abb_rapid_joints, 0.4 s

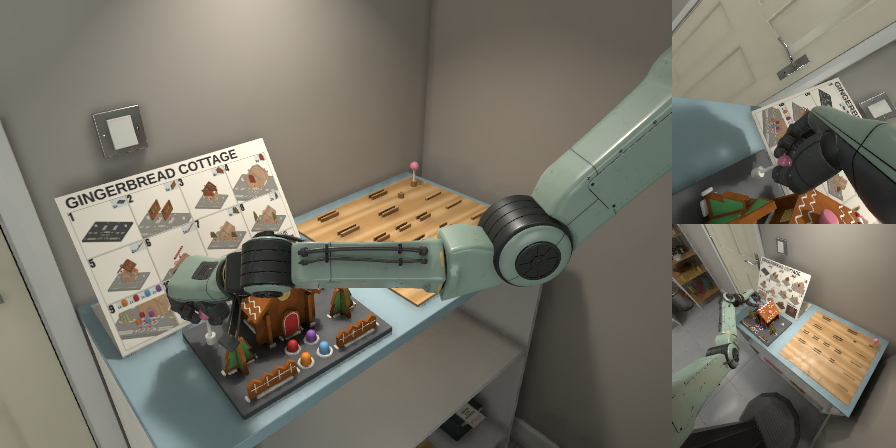R joints -71 35 59 -44 -56 31, 448 659 78, 43 -7 -90, 65 71 26, 13, tips 19 40 148, 31 70 149, 8 74 149, -13 51 68. Torso joints 729. Camera -253 689 631, 80 -32 -50, -39 -92 -4
MoveAbsJ [-70.8,35.2,58.9,-43.6,-56.5,30.7], vmax, fine, tool0;
g_MoveTo 12.8;
Set_thumb [19.3,40.1,148.1];
Set_index [30.6,69.6,148.9];
Set_middle [8.0,74.3,149.3];
Set_ring [-13.4,51.3,67.9];
Set_torso [728.5];

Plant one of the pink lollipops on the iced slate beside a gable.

MoveAbsJ [-70.9,35.2,58.2,-44.4,-56.0,31.5], vmax, fine, tool0;
g_MoveTo 0.5;
Set_thumb [18.8,52.0,144.3];
Set_index [29.6,67.9,148.4];
Set_middle [7.4,64.3,145.6];
Set_ring [-13.3,50.5,68.4];
